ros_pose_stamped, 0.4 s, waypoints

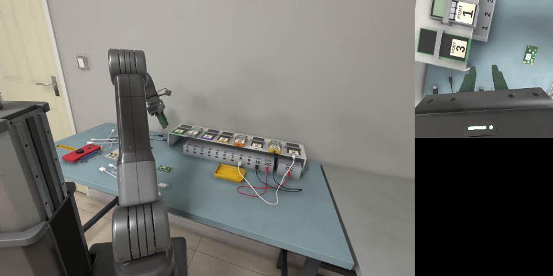R 79 614 155, 39 -7 -92, -18 -98 0, 31. Base. Camera 144 -355 505, 15 91 -40, 99 -14 5
pose: {position: {x: 0.0786, y: 0.6141, z: 0.1547}, orientation: {x: 0.976, y: -0.087, z: 0.201, w: 0.017}}
gripper: {position: 0.0308}
base: {forward: 0.0000, left: 0.0000, turn_left: 0.000}

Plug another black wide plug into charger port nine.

pose: {position: {x: -0.0201, y: 0.6622, z: 0.0699}, orientation: {x: 0.957, y: -0.208, z: 0.197, w: 0.041}}
base: {forward: 0.0001, left: 0.0001, turn_left: 0.000}
